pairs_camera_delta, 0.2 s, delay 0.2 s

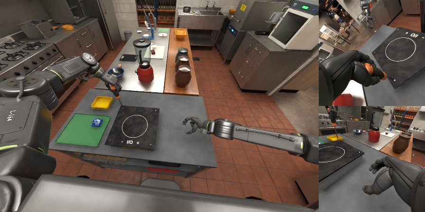R 152 124 600, -52 59 62, -15 -78 61, 44, tips 12 11 104, 20 67 105, 5 68 105, -8 34 55, -18 33 50. L -275 -93 662, 0 62 79, -99 -11 8, 26, tips 13 -18 105, 20 -56 105, 4 -57 105, -9 -36 47, -18 -35 43. Base. Head 6 52. Camera 721, 0 -62 -78

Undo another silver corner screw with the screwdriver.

R: position x=+0 y=+0 z=+0 rotation rx=+0.0 ry=-0.1 rz=+0.0 grip=+1 thumb thumb_x=+0 thumb_y=+0 thumb_z=+0 index index_x=+0 index_y=+0 index_z=+0 middle middle_x=+0 middle_y=+0 middle_z=+0 ring ring_x=+0 ring_y=+0 ring_z=+0 little little_x=+0 little_y=+0 little_z=+0 | L: position x=-1 y=+2 z=+4 rotation rx=-0.5 ry=+0.1 rz=+0.0 grip=-15 thumb thumb_x=+1 thumb_y=-21 thumb_z=-5 index index_x=-1 index_y=+10 index_z=-2 middle middle_x=+0 middle_y=+10 middle_z=-3 ring ring_x=+0 ring_y=+1 ring_z=+0 little little_x=+0 little_y=+0 little_z=+0 | base forward=+0 left=+0 turn_left=+0.0
